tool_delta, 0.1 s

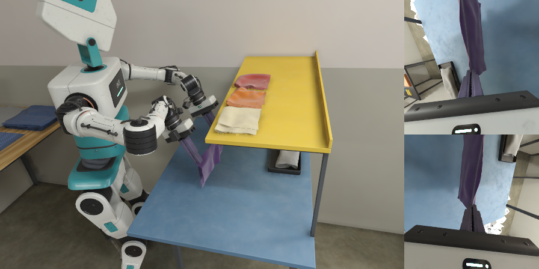R -75 678 918, 45 87 -21, 79 -49 -36, 2. L 18 679 1116, 44 88 -20, -80 48 35, 3. Base. Camera 841, -4 52 85, 100 9 0

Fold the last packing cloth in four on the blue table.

R495504505495495507498 L505481513506505508497 B500500500
